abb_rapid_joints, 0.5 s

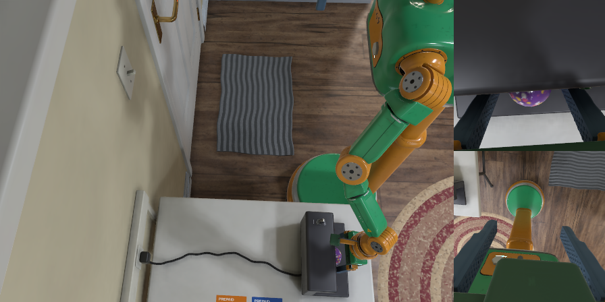R joints 155 5 -109 66 -27 108 -120, 274 -23 591, 0 0 -100, 0 -100 0, 80. L joints 35 22 142 68 152 70 -134, 163 419 36, 34 1 -94, 1 -100 -1, 70. Torso joints 945. Camera 414 649 1248, 5 -41 -91, -100 -5 -3
T_ROB_R: MoveAbsJ [154.9,5.3,-109.2,66.2,-26.7,107.9,-120.1], vmax, fine, tool0;
T_ROB_R: g_MoveTo 80.0;
T_ROB_L: MoveAbsJ [35.5,21.7,141.6,68.1,152.4,70.5,-134.4], vmax, fine, tool0;
T_ROB_L: g_MoveTo 69.8;
Set_torso [945.4];

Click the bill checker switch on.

T_ROB_R: MoveAbsJ [154.9,5.4,-109.2,66.3,-26.7,107.9,-120.1], vmax, fine, tool0;
T_ROB_L: MoveAbsJ [40.2,20.4,139.1,85.9,152.0,83.0,-139.8], vmax, fine, tool0;
T_ROB_L: g_MoveTo 29.8;
